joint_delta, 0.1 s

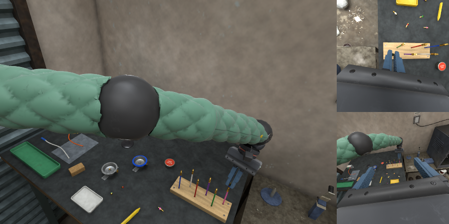R joints 46 47 -24 137 -108 63 11, 636 -121 560, 53 78 -34, 83 -55 5, 110. L joints 92 -13 130 49 66 92 12, 952 258 147, -39 -32 -87, -65 76 1, 7. Torso joints 820. Camera 648 -154 727, 12 83 -54, 99 -11 6

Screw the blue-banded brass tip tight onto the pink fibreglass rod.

L472487460435404529272493
